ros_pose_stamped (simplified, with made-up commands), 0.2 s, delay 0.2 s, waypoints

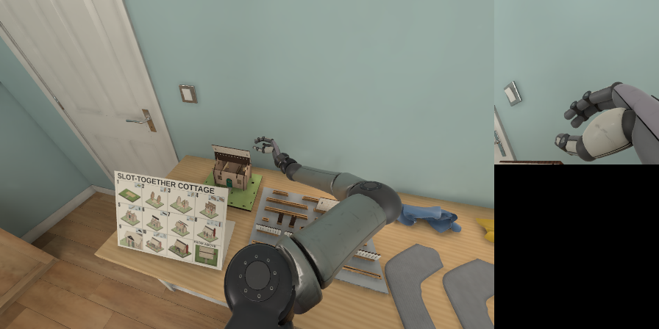R 193 -670 268, 100 -5 -6, -2 -93 36, 17, tips 12 24 104, 20 54 105, 5 54 105, -8 34 55. Base. Head -75 40. Camera 71 -85 657, 21 -74 -64, -96 -27 0
pose: {position: {x: 0.1927, y: -0.6699, z: 0.2681}, orientation: {x: 0.719, y: 0.116, z: 0.671, w: 0.139}}
gripper: {position: 0.0174}
thumb: {thumb_x: 0.0124, thumb_y: 0.0243, thumb_z: 0.1045}
index: {index_x: 0.0200, index_y: 0.0543, index_z: 0.1051}
middle: {middle_x: 0.0052, middle_y: 0.0543, middle_z: 0.1054}
ring: {ring_x: -0.0084, ring_y: 0.0338, ring_z: 0.0554}
base: {forward: 0.0000, left: 0.0000, turn_left: 0.000}
head: {pan: -1.301, tilt: 0.698}

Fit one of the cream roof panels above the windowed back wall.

pose: {position: {x: 0.1924, y: -0.6699, z: 0.2488}, orientation: {x: 0.718, y: 0.115, z: 0.671, w: 0.140}}
gripper: {position: 0.0177}
thumb: {thumb_x: 0.0121, thumb_y: 0.0241, thumb_z: 0.1044}
index: {index_x: 0.0200, index_y: 0.0540, index_z: 0.1051}
middle: {middle_x: 0.0053, middle_y: 0.0544, middle_z: 0.1054}
ring: {ring_x: -0.0084, ring_y: 0.0338, ring_z: 0.0555}
base: {forward: -0.0003, left: 0.0001, turn_left: 0.000}
head: {pan: -1.299, tilt: 0.699}
